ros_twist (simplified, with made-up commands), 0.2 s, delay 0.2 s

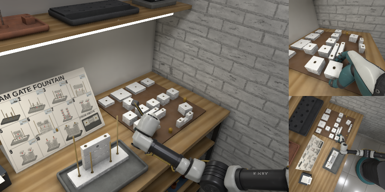R 627 -502 838, 52 -26 -81, -45 -89 0, 66, tips 15 6 124, 23 88 125, 7 88 125, -10 40 66, -21 39 59. Base. Camera 401 302 1575, 22 -80 -56, -95 -31 6

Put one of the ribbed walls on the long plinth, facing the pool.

twist: {linear: {x: 0.000, y: 0.000, z: 0.000}, angular: {x: 0.00, y: 0.00, z: 0.00}}
gripper: {position: 0.053}
thumb: {thumb_x: 0.000, thumb_y: -0.021, thumb_z: 0.000}
index: {index_x: 0.001, index_y: 0.032, index_z: 0.001}
middle: {middle_x: 0.000, middle_y: 0.031, middle_z: -0.001}
ring: {ring_x: 0.000, ring_y: 0.000, ring_z: 0.000}
little: {little_x: 0.000, little_y: 0.000, little_z: 0.000}
cmd_vel: {linear: {x: 0.000, y: 0.000}, angular: {z: 0.00}}
